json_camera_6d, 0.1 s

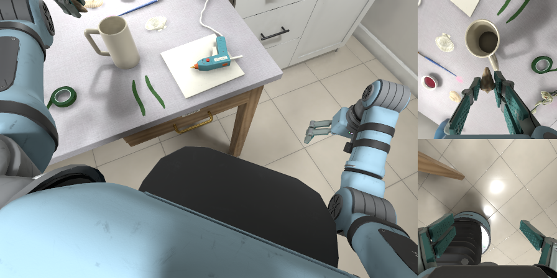R 353 16 661, 0 43 90, 93 32 -15, 120. L -342 -345 573, 2 30 95, -42 87 -26, 27. Camera 1296, 0 -43 -90
{"right": {"position": [0.353, 0.016, 0.661], "rotation": [0.357, -0.844, 0.400, 0.934, 0.322, -0.154], "gripper": 0.120}, "left": {"position": [-0.342, -0.345, 0.573], "rotation": [0.909, 0.392, -0.139, -0.416, 0.871, -0.262], "gripper": 0.027}}

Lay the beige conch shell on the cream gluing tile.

{"right": {"position": [0.353, 0.016, 0.661], "rotation": [0.357, -0.844, 0.400, 0.934, 0.323, -0.153], "gripper": 0.120}, "left": {"position": [-0.291, -0.363, 0.565], "rotation": [0.963, 0.243, -0.116, -0.265, 0.929, -0.257], "gripper": 0.025}}
